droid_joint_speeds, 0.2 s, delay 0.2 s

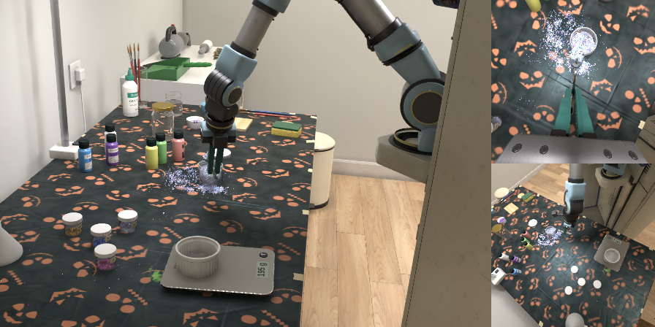R joints 53 36 13 120 -58 30 -57, 461 -510 95, -12 -30 -95, -91 40 -1, 7. Torso joints 660. Camera 1222 587 663, -57 -73 -38, -80 60 5

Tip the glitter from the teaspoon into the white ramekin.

[-0.41, 0.03, 0.12, -0.08, 0.09, 0.19, 0.25, 1.00, 0.000]
